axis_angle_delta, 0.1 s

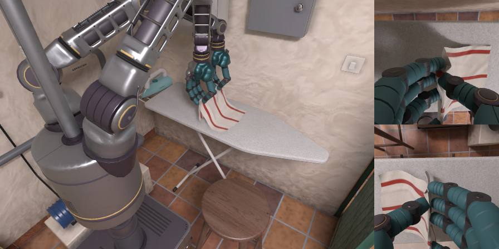R 650 -113 1029, 1 4 -100, 5 100 4, 0, tips 0 -28 228, 37 -4 231, 0 0 232, -37 -4 230. L 820 -124 1027, 0 -4 -100, -4 -100 4, 0, tips 0 15 230, 37 5 230, 0 -12 236, -37 4 231. Camera -275 -721 1747, 61 47 -64, 58 -81 -5

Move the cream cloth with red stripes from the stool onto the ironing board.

right position: 0.0 -0.2 -0.2; rotation: 0.53 0.57 -0.63 0.2; thumb: 0.0 0.5 -0.2; index: 0.0 0.0 0.0; middle: 0.0 -0.4 -0.2; ring: 0.0 0.0 0.0
left position: 0.2 -0.2 -0.2; rotation: 0.88 0.00 0.48 0.1; thumb: 0.0 -1.3 -0.6; index: 0.0 -0.1 0.0; middle: 0.0 1.3 -0.5; ring: 0.0 0.1 -0.1
